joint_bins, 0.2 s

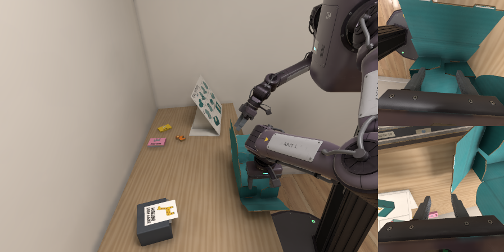R joints -19 46 -23 118 -20 -39 59, 396 -164 946, 52 28 -81, -24 95 17, 44. L joints 23 59 -69 115 -53 -35 47, 281 174 898, 3 -18 -98, 97 25 -2, 68. Torso joints 920. Base. Camera 323 746 1494, 30 -81 -50, -95 -29 -11

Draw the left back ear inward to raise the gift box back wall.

128 127 127 124 129 131 126 103 128 128 128 128 128 128 128 159 128 128 128 128
